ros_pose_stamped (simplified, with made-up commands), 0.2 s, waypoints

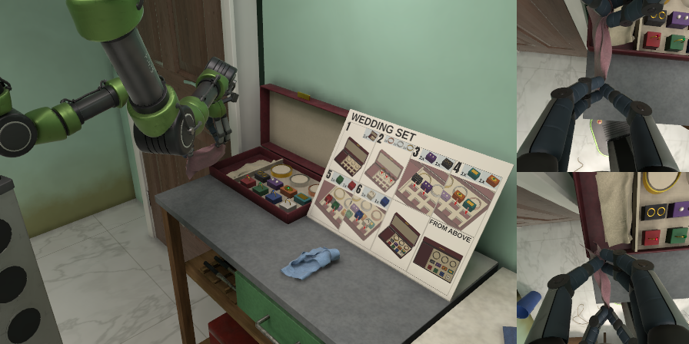R 628 -24 925, 13 -5 -99, -36 -93 0, 0, tips 0 -8 145, 12 5 146, -12 4 147. L 527 15 924, 36 -14 -92, -36 -93 0, 0, tips 0 4 146, 12 -7 147, -12 -7 147. Camera -424 -798 1514, 75 46 -47, 51 -86 -4
right_pose: {position: {x: 0.6279, y: -0.0240, z: 0.9249}, orientation: {x: 0.981, y: -0.184, z: 0.066, w: 0.012}}
right_gripper: {position: 0.0000}
right_thumb: {thumb_x: 0.0000, thumb_y: -0.0079, thumb_z: 0.1446}
right_index: {index_x: 0.0115, index_y: 0.0045, index_z: 0.1463}
right_middle: {middle_x: -0.0115, middle_y: 0.0039, middle_z: 0.1467}
left_pose: {position: {x: 0.5268, y: 0.0153, z: 0.9242}, orientation: {x: 0.964, y: -0.180, z: 0.195, w: 0.035}}
left_gripper: {position: 0.0000}
left_thumb: {thumb_x: 0.0000, thumb_y: 0.0038, thumb_z: 0.1464}
left_index: {index_x: 0.0115, index_y: -0.0068, index_z: 0.1474}
left_middle: {middle_x: -0.0115, middle_y: -0.0066, middle_z: 0.1472}

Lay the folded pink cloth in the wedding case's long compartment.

right_pose: {position: {x: 0.6512, y: -0.0302, z: 0.9272}, orientation: {x: 0.979, y: -0.183, z: 0.083, w: 0.018}}
right_thumb: {thumb_x: 0.0000, thumb_y: 0.0057, thumb_z: 0.1382}
right_index: {index_x: 0.0115, index_y: -0.0061, index_z: 0.1411}
right_middle: {middle_x: -0.0115, middle_y: -0.0076, middle_z: 0.1412}
left_pose: {position: {x: 0.5504, y: 0.0080, z: 0.9263}, orientation: {x: 0.960, y: -0.179, z: 0.214, w: 0.040}}
left_gripper: {position: 0.0004}
left_thumb: {thumb_x: 0.0000, thumb_y: -0.0142, thumb_z: 0.1366}
left_index: {index_x: 0.0115, index_y: 0.0079, index_z: 0.1403}
left_middle: {middle_x: -0.0115, middle_y: 0.0082, middle_z: 0.1406}
